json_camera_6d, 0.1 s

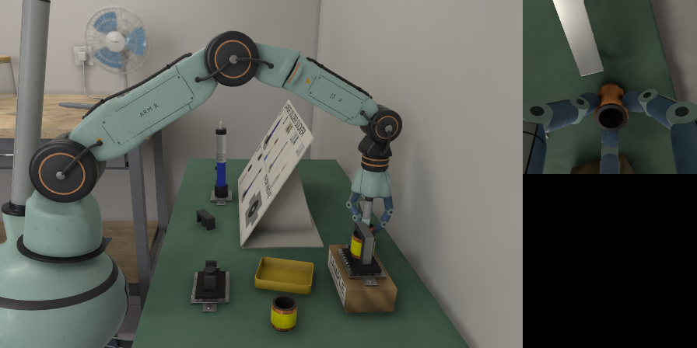R 249 126 1008, -3 94 35, 64 28 -71, 26, tips 0 -20 146, 19 12 146, -18 11 146. Base. Camera 501, 3 -94 -35
{"arm": {"position": [0.249, 0.126, 1.008], "rotation": [0.768, -0.202, 0.608, 0.640, 0.283, -0.714], "gripper": 0.026, "thumb": [0.000, -0.020, 0.146], "index": [0.019, 0.012, 0.146], "middle": [-0.018, 0.011, 0.146]}, "base": [0.000, 0.000, 0.000]}

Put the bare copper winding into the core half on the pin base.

{"arm": {"position": [0.249, 0.117, 1.004], "rotation": [0.768, -0.202, 0.608, 0.640, 0.283, -0.714], "gripper": 0.012, "thumb": [0.000, -0.008, 0.141], "index": [0.003, 0.002, 0.138], "middle": [-0.003, 0.002, 0.139]}, "base": [0.000, 0.000, 0.000]}
